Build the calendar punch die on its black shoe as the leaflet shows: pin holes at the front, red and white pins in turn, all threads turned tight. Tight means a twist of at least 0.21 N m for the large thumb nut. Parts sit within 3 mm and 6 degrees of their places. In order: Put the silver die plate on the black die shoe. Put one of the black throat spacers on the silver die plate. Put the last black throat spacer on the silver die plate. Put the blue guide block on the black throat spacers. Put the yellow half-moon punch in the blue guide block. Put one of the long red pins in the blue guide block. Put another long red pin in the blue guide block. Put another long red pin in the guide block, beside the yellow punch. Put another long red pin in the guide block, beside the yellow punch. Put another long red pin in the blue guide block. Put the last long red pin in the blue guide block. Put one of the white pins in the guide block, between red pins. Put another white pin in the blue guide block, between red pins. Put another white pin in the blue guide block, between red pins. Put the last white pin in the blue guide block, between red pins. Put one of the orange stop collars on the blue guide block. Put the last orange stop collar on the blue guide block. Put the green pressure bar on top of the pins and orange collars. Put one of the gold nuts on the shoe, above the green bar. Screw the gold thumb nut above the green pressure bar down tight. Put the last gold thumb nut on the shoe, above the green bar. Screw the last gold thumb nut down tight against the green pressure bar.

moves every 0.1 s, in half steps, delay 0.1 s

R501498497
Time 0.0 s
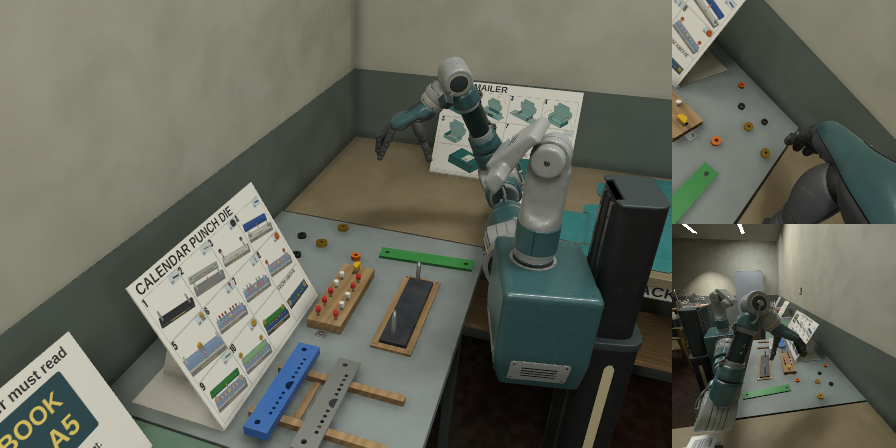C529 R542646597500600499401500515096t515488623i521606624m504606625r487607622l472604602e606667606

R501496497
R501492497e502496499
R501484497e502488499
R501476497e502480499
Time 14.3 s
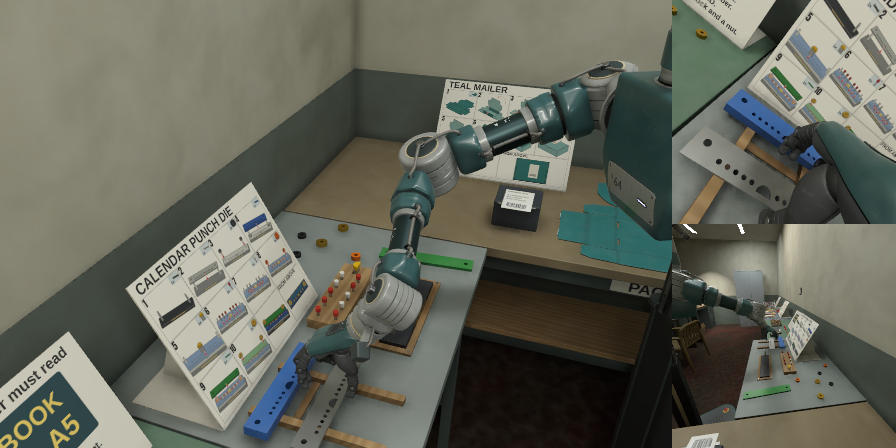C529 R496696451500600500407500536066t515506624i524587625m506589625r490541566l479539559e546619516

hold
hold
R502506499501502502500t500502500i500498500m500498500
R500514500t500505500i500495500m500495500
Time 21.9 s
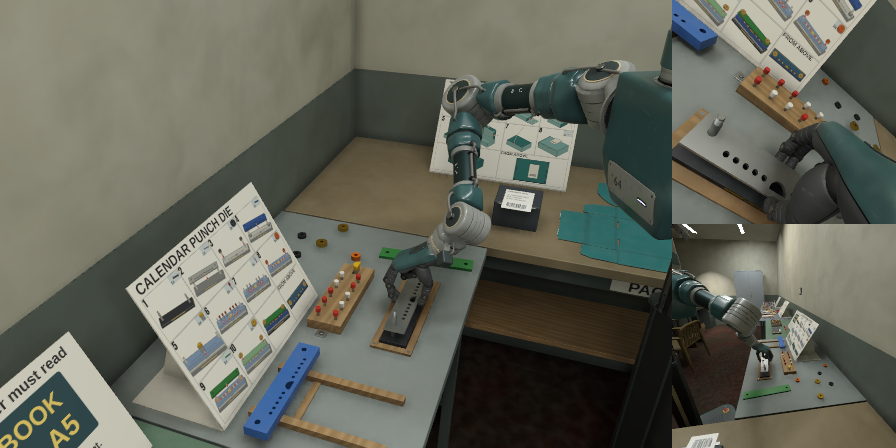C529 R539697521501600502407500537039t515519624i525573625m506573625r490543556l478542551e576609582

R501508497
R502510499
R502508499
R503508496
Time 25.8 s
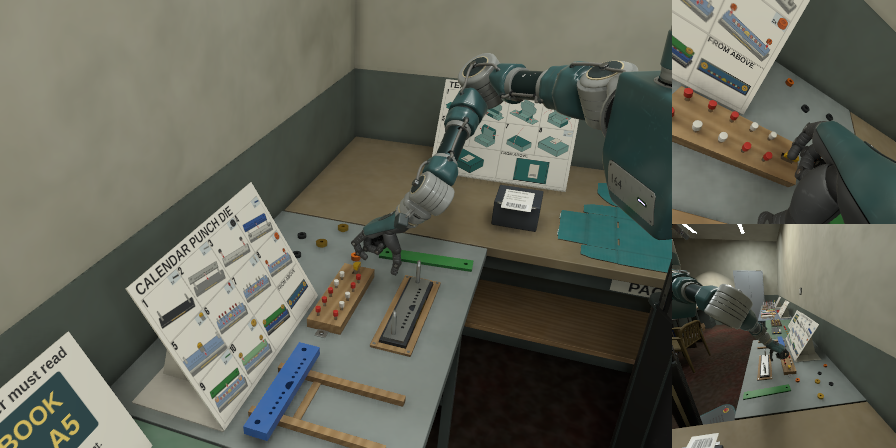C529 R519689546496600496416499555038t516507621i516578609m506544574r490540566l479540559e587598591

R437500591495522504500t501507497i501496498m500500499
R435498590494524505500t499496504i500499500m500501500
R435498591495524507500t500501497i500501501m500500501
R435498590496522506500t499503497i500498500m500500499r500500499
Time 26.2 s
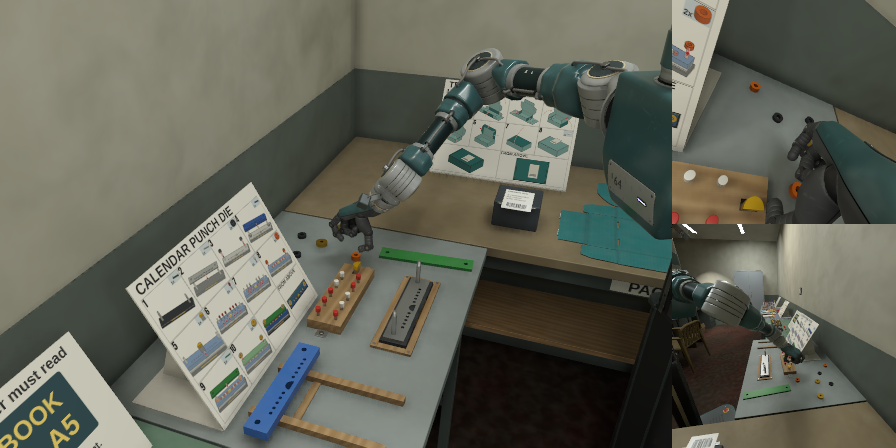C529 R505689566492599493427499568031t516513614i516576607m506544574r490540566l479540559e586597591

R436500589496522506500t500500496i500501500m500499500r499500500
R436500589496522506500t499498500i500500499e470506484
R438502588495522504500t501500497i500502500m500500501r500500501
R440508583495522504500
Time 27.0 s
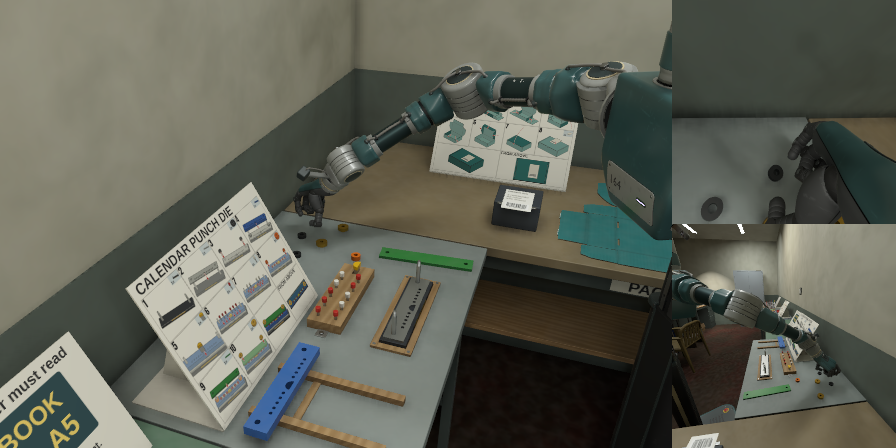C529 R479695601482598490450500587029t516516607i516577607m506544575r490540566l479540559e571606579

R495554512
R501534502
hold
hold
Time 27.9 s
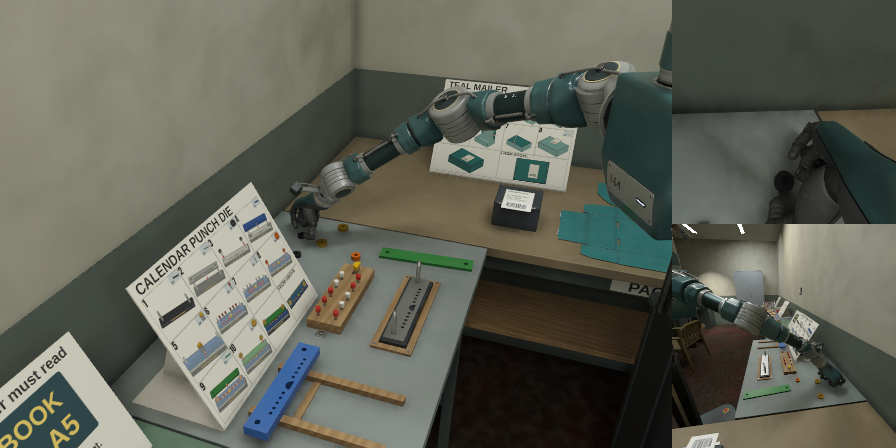C529 R477705604482598490452500588029t516516607i516577607m506544575r490540566l479540559e568612573

R505496496
hold
hold
R504504500t500502499i500497500
R506512504t500505499i500495500
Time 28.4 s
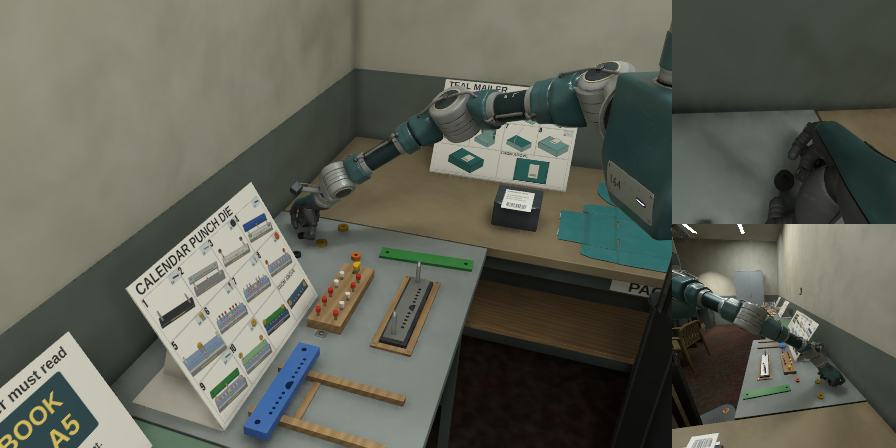C529 R477705604482598490452500588029t516516607i516577607m506544575r490540566l479540559e568613573

R505514502
R504512500t500504500i500495500
R505508497i500495500
R505504496t500502500i500495500
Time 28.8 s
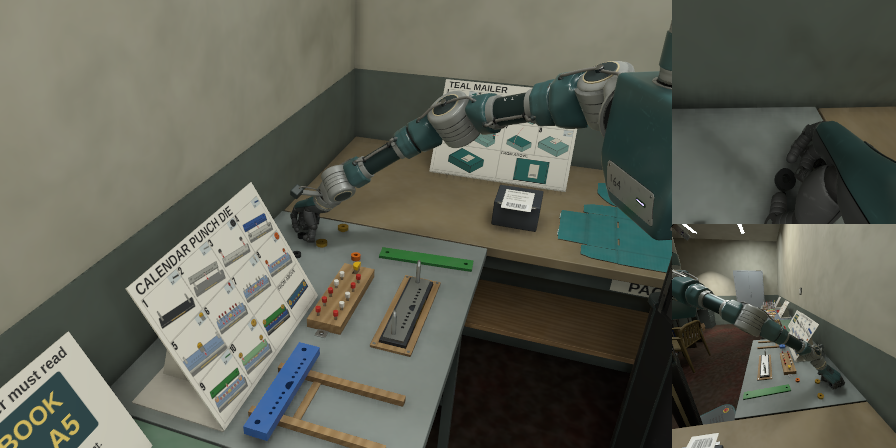C529 R477708605482598490452500588020t516522606i517571607m506544575r490540566l479540559e567615571

Ri501495500
Rt501504500i501495500
R504502498i501496501
Rt501504501i500496501
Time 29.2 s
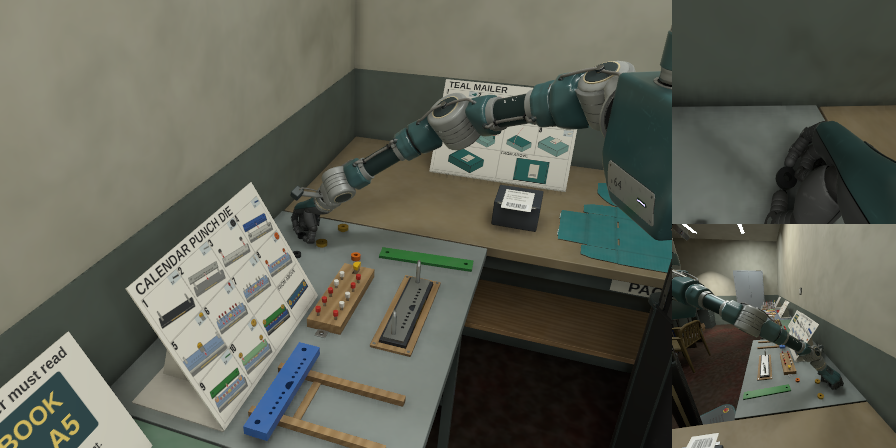C529 R478708604481598490452500588015t517524606i518565607m506543575r490540566l479540559e567616571

Rt500504501i500496501
Rt500504500i500495500
Rt500502500i500499500
R505500496t500502499i500498498m500500499r500500499
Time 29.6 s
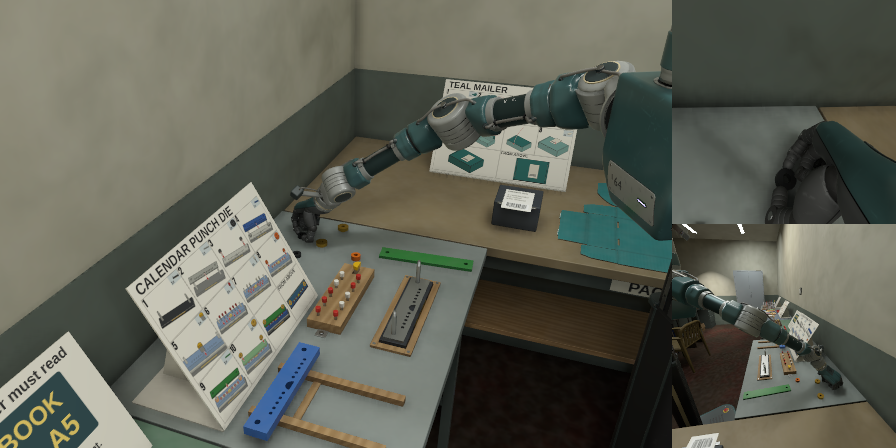C529 R477708605481598490452500588010t517527607i518562608m506543575r490540566l479540559e567616571

R506480495t500504498i501496497m500500497r500500497l500500497e503482510
R508456494i501494498e511462528
R514426489t500504499i501493498m500500497r500500497e525444548
R525414479m500500497r500500497l501501498e539440557
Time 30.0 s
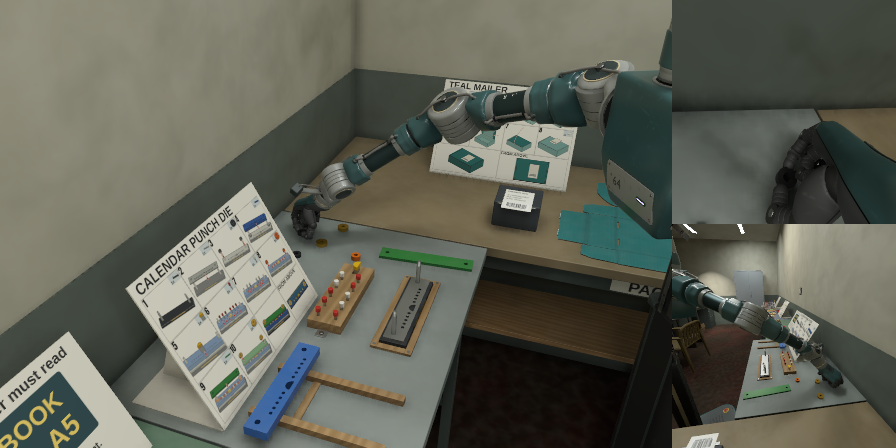C529 R478703604482598490452500588009t518529606i518563608m506544572r490540564l479540557e570608577

R540416467500494500500m500500497r500500497l501501498e553440559
R553430454500486500500
R567450441500480500500m500500497r500500497l500500498
R574470433500476500500
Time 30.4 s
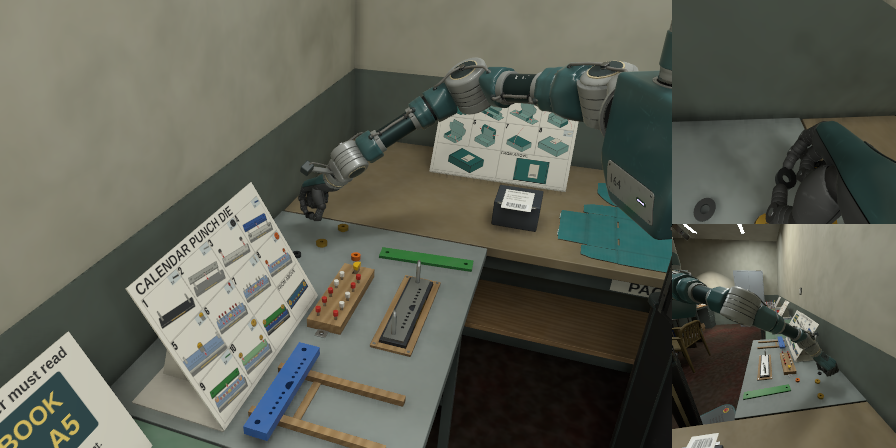C529 R486687597482598490446499584009t518529607i518563609m506544569r490540561l479541555e583597589

R579486428497474499500t499503498m500500497r500501497l500500498
R580496428497476499500
R582500427499476498500m500500497l500501498
R582500427500476500500m500501498r499501499
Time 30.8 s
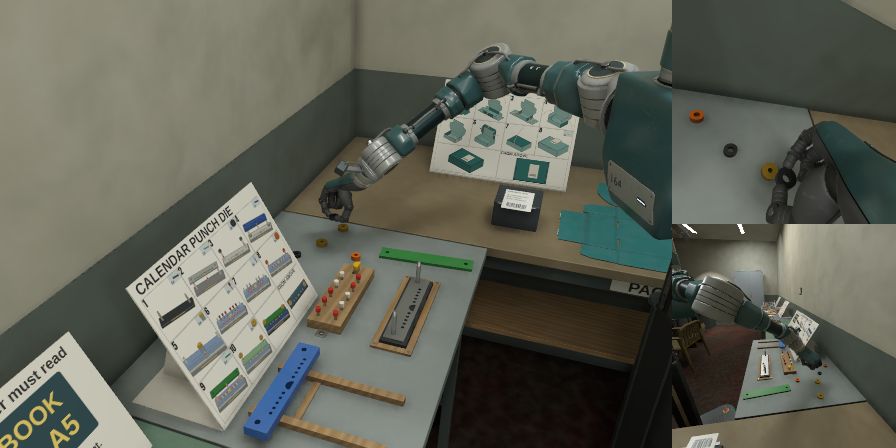C529 R503684582484598486433499574009t518529607i518563609m506544565r490541557l479541552e595593595

R580498428498476501500
R580498428499476498500
R580500428499476498500i501493496m500501499r500501499
R579500428500476500500
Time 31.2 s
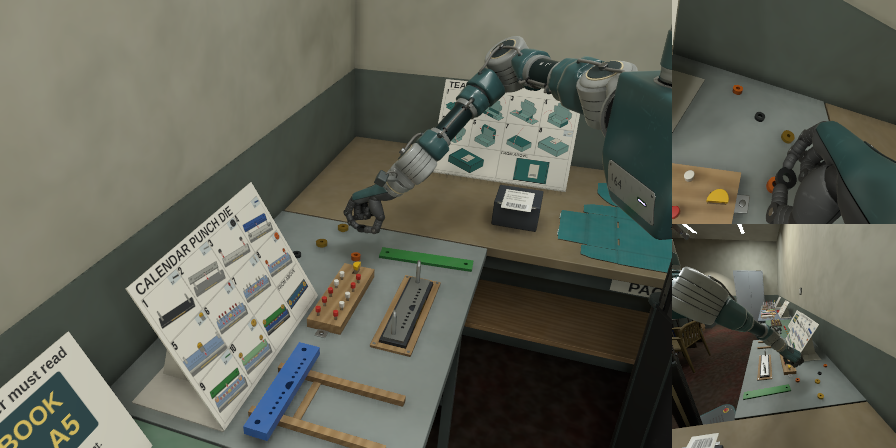C529 R520684567487598484421499561009t518529607i518563609m506545563r490542557l478541551e604590598

R577500429498476501500
R576498432497478499500
R573500435499478498500
R567502441500480500500
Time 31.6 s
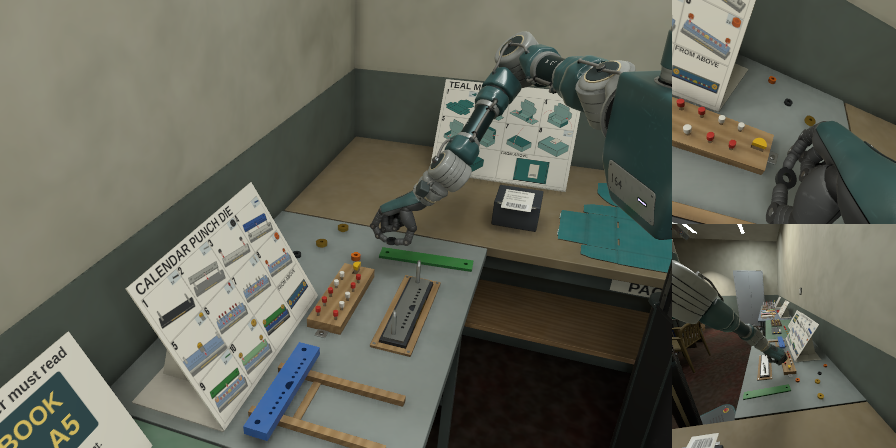C529 R536684553490598482412500547010t518529607i518563609m506545563r490542556l478542551e609589599

R554506451500484500500
R542510462500490500500
R523508478500494500500
hold
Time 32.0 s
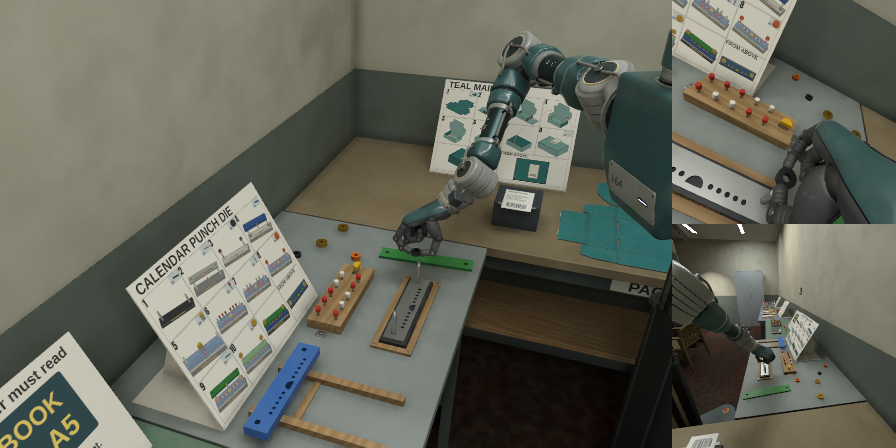C529 R546686543492598481407499538010t518529607i518563609m506545563r490542556l478541551e608589599

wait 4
R502500499
hold
R502500499
hold
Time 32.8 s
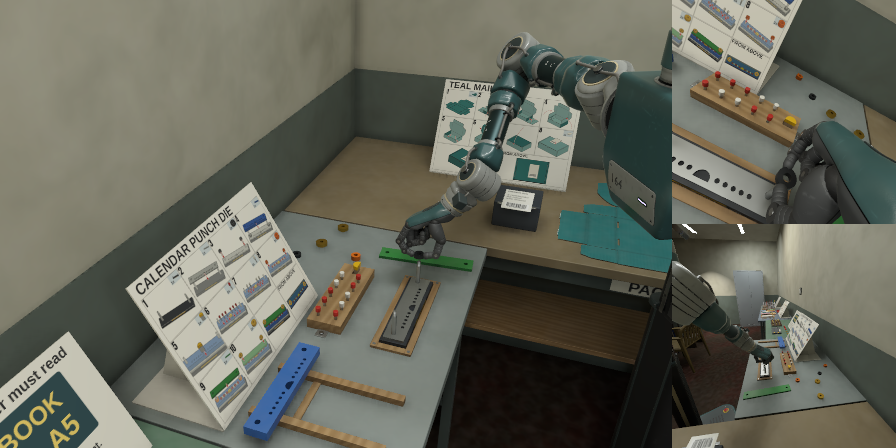C529 R546686543492598481407500537010t518529607i518563609m506545563r490542556l478541551e608589599

hold
R502502499
R503506501
R504510500
R504510500
R502510499
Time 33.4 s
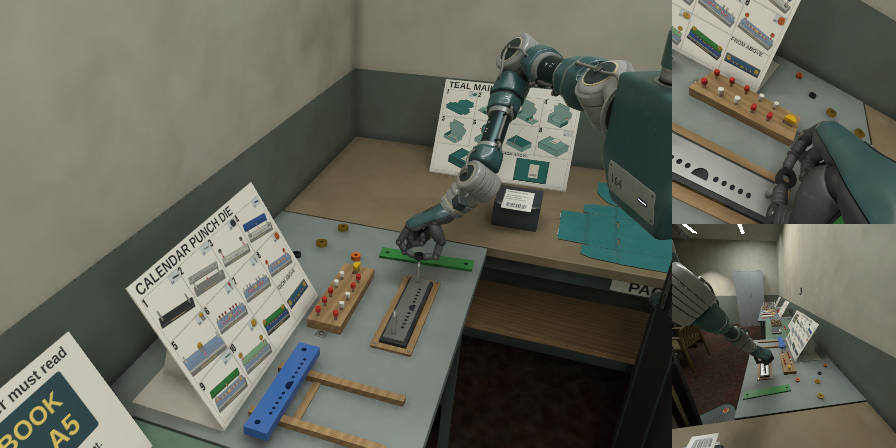C529 R546688544492598481407500537010t518529607i518563609m506545563r490542556l478541551e608590599

R502510499
R502510499
R502510499500500500500
R501512497
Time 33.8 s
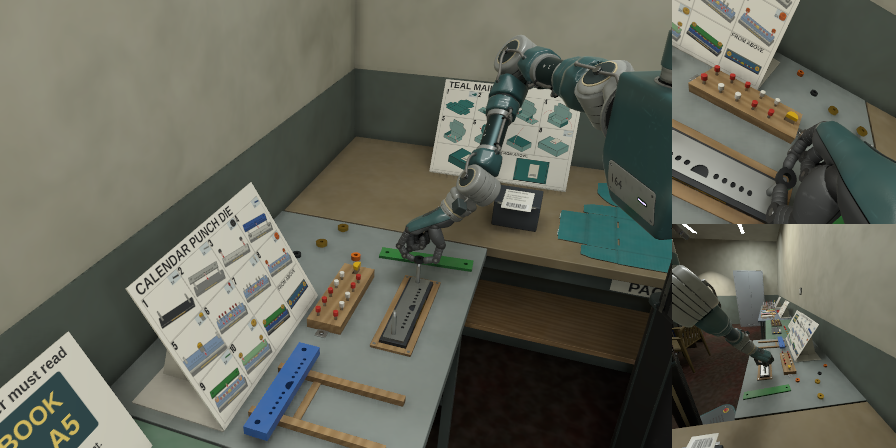C529 R546690544492598481407500537010t518529607i518563609m506545563r490542556l478541551e607591599

R503512496
R503510496
R502510499t498503498r500501500
R500510500
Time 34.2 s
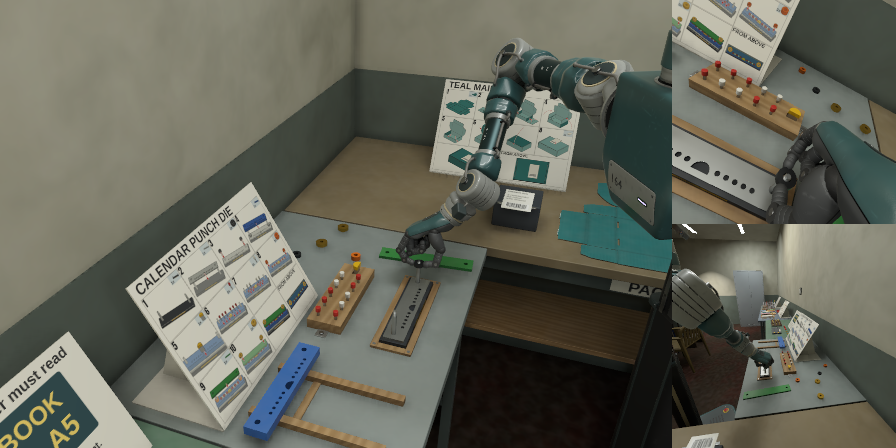C529 R547693544492598481407500537010t518529607i518563609m506545563r490542556l478541551e605593598

R502510499
R502498499t498502498
Rt498501499i501494497m500500501
Rm500499502r500500501l500500501
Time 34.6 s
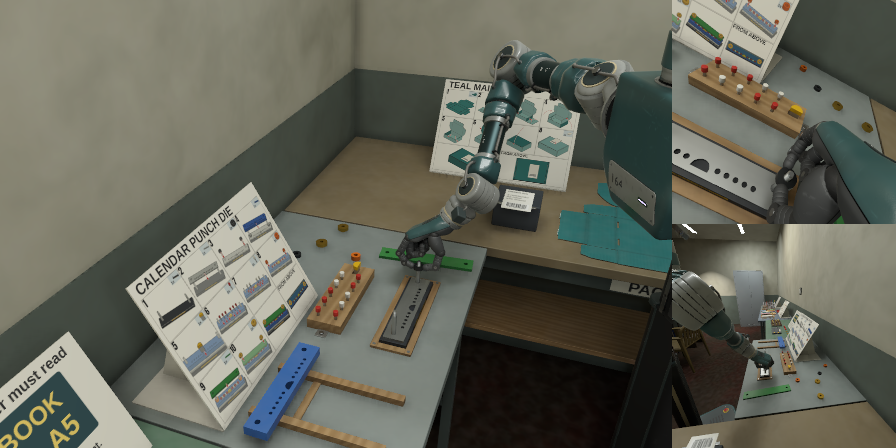C529 R547694544492598481407500537010t517529607i518563609m506545563r490543556l478542551e605593598

hold
hold
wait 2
R502498499501500502500
R502496499504500505500
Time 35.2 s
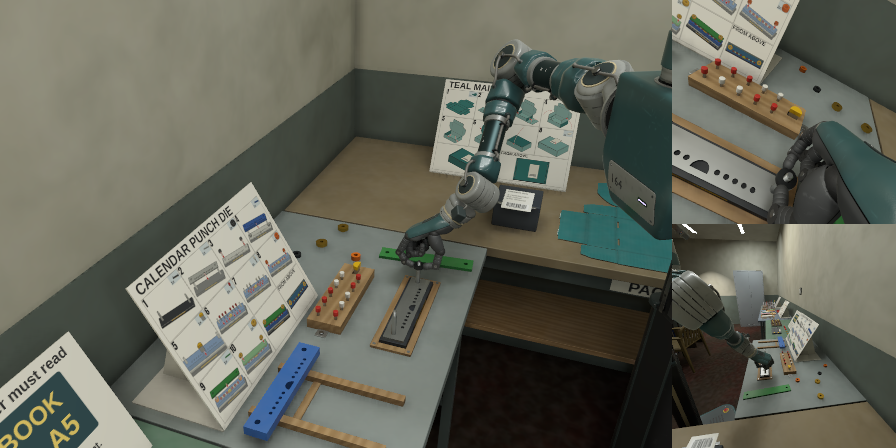C529 R546694544492598481407500537010t517529607i518562609m506544564r490543557l478542552e605593598

R502500499505500506500
R502506499t500500499i501496498m500500501r500499501l501499501
R502510499m500500502r500499502l501499502
R502510499m500500503
